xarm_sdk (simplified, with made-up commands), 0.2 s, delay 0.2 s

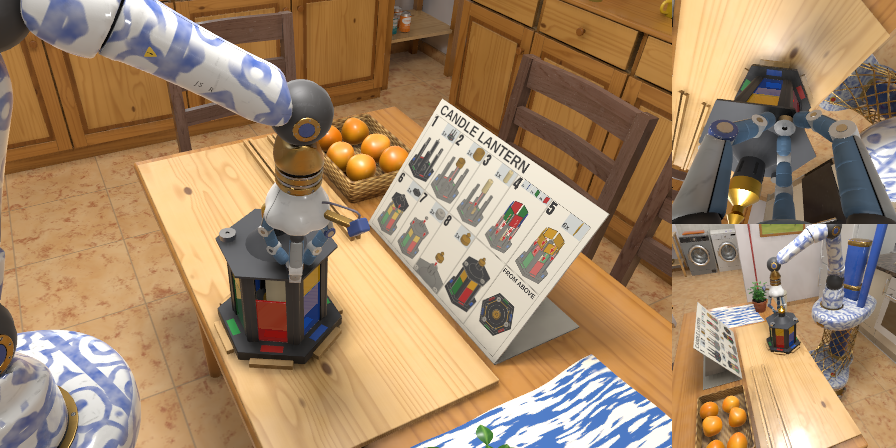R 452 -113 208, 5 10 -99, -94 33 -1, 25, tips 0 -20 147, 18 10 147, -18 10 147. Base. Camera -13 -537 763, 63 48 -61, 62 -78 3
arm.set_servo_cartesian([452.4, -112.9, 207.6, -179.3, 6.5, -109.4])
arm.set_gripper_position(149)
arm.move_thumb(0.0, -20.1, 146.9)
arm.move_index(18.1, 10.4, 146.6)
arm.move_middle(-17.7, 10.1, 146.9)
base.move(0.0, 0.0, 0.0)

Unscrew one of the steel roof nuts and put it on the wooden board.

arm.set_servo_cartesian([452.5, -113.3, 204.2, -178.7, 6.4, -102.5])
arm.set_gripper_position(25)
arm.move_thumb(0.0, -4.8, 139.3)
arm.move_index(-1.8, -1.1, 135.4)
arm.move_middle(2.5, -1.6, 135.0)
